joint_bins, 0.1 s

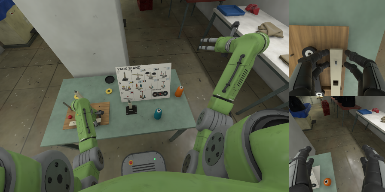R joints 35 -9 88 51 46 -90 99, 622 -470 469, 83 -18 -53, -21 -98 0, 126, tips 18 -74 147, 18 74 147, -18 74 147, -18 -74 147. L joints 18 -17 45 65 37 -114 19, 431 312 30, 0 0 -100, -100 1 0, 38, tips 18 27 147, 18 -27 146, -18 -27 146, -18 27 146. Torso joints 767. Base. Camera 102 -9 840, 53 -7 -85, -12 -99 0

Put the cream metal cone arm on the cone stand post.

128 128 128 128 128 128 128 255 128 128 128 128 128 128 128 128 128 128 128 128 128 128 128 128 128 128 128 78 128 128 128 128 128 128 128 128 128 128 128 128 128 128 128 128
